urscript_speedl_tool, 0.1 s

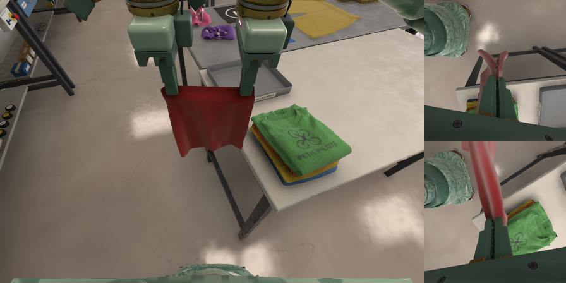R 62 213 277, -1 100 0, -1 -1 100, 2. L -73 210 276, 0 100 1, -1 -1 100, 2. Base. Head 0 54. Camera 515, 0 81 59, 100 0 0

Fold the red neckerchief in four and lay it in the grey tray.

speedl(in_tool([0.000, 0.000, 0.000, 0.00, 0.00, 0.00]), a=5) # right
rq_move(253) # right
speedl(in_tool([0.000, 0.000, 0.000, 0.00, 0.00, 0.00]), a=5) # left
rq_move(254) # left
set_base([0.055, 0.232, -0.35])
set_head([0.00, 0.00])
